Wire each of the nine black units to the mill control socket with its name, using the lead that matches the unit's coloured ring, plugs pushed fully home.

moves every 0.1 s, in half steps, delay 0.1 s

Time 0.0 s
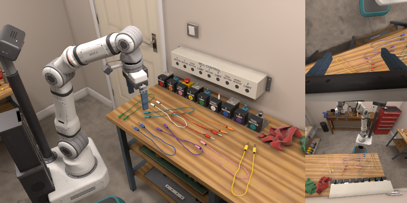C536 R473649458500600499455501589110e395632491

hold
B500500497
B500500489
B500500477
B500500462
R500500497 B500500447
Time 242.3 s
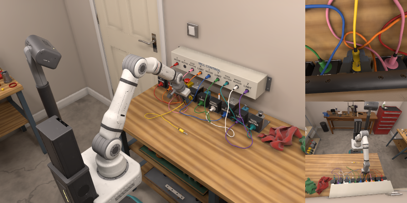C536 R528772617527593526430500572014e463661545

hold
hold
R508500506
R517500515
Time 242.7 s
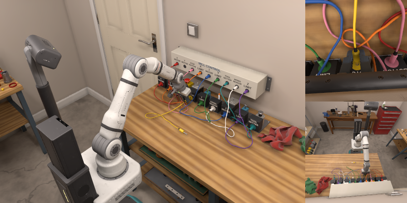C536 R529772618527593525431500572014e464662546

R521500519
R522500520
R522500520
R526500525
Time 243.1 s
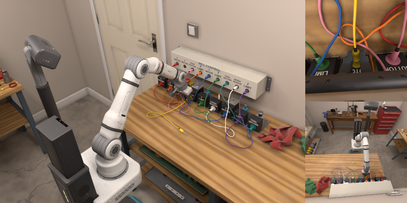C536 R531772620526593524431500572014e465664548

R522500520
hold
hold
R510500507
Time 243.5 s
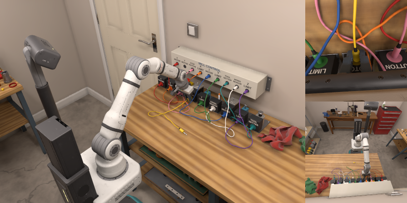C536 R533772622526594524431500572014e467666549

R506498503
R501498499
R497498497
R496498496
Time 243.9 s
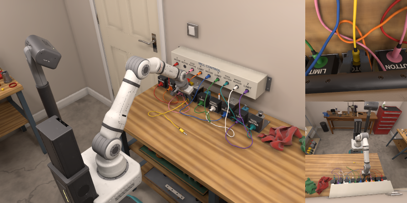C536 R533772622526593525431500572014e466665549

hold
hold
R496496496500500500516
hold
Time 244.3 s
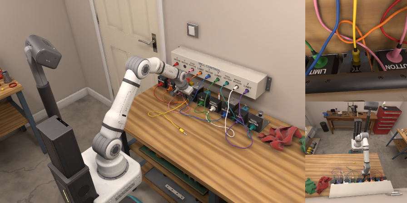C536 R533772622527593526431500572014e466665548

hold
hold
hold
R500500500
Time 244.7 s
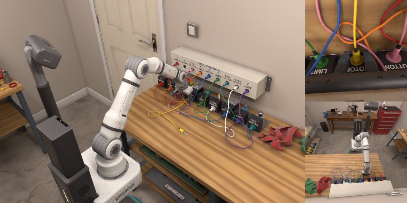C536 R532771621527593526431500572030e466664548

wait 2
R490480490
R479456481
R477426478
R481408482
